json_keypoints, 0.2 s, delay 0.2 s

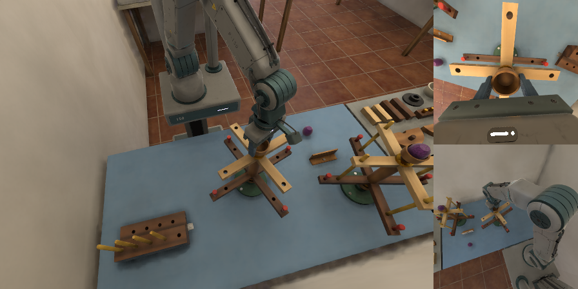R 489 169 287, 1 0 -100, 44 -90 1, 57. Base. Camera 767 -11 799, -53 9 -84, 24 97 -5
{"arm": {"points": [487.7, 169.2, 407.4, 471.9, 203.5, 287.2, 505.5, 134.2, 287.7]}, "base": [0.0, 0.0, 0.000]}

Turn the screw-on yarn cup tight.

{"arm": {"points": [486.7, 169.3, 408.2, 503.2, 203.2, 288.4, 472.3, 135.8, 288.0]}}
